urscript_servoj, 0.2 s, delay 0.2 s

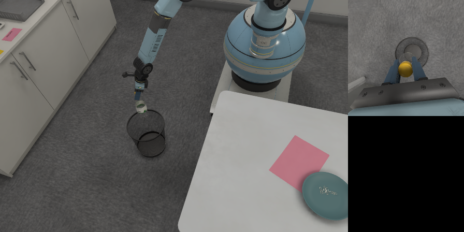R joints 54 67 5 83 -19 11 -149, 678 -626 589, 22 -26 -94, -90 -42 -10, 32. Camera 1524 8 1797, -52 -25 -82, -33 94 -8
servoj([0.9359, 1.1624, 0.0848, 1.4479, -0.3263, 0.1918, -2.5951])
rq_move(167)

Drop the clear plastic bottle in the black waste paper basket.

servoj([0.9306, 1.3497, 0.0641, 1.3151, -0.3573, 0.1268, -2.5615])
rq_move(253)
